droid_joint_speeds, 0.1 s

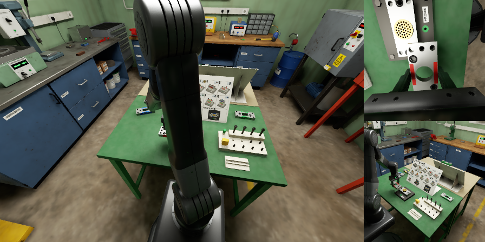R joints -36 27 109 0 43 126, 391 164 960, 0 0 -100, -100 -1 0, 58. Torso joints 493. Base. Camera -89 16 1538, 70 13 -70, 18 -98 0

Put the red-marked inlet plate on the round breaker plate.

[0.70, 0.04, -0.08, -0.06, 0.07, -0.73, 0.57, 0.000, 0.000, 0.000, 0.00]
